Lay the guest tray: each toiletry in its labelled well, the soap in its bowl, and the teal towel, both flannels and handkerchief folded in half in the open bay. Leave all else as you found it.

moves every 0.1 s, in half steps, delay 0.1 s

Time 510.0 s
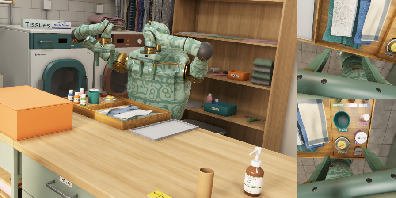C513 R445583783500600500412500548080e398544836 L507588751494600493425500566080e576544731

hold
hold
hold
hold
hold
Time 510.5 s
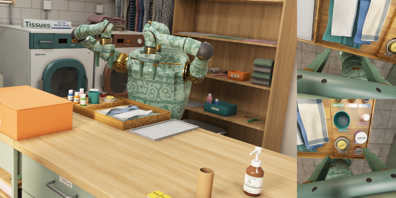C513 R445583783500600500412500548080e398544836 L507588751494600493425500566080e576544732

hold
hold
hold
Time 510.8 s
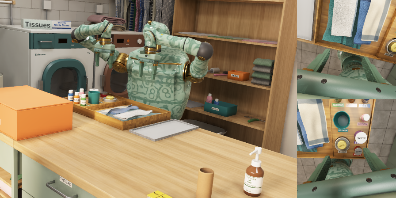C513 R445583783500600500412500548080e398544836 L507588751494600493425500566080e576544732

hold
hold
hold
hold
hold
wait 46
done
